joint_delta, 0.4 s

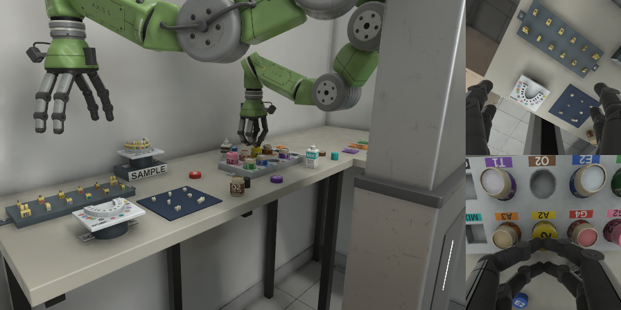R joints 4 -6 25 89 126 139 33, 452 -224 64, 0 -1 -100, 0 100 -1, 0, tips 19 -7 142, 18 5 142, -18 7 144, -18 -6 144. L joints 26 -34 90 59 115 154 -149, 400 352 208, 0 0 -100, 52 -85 0, 126, tips 18 74 147, 18 -74 147, -18 -74 147, -18 74 147. Torso joints 831. Base. Camera -252 579 304, 68 -69 -26, -71 -71 1

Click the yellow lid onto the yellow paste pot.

R517488523505484529463522t499485505i500518505m500516503r500484503 L500497505500498502498500 B500500500
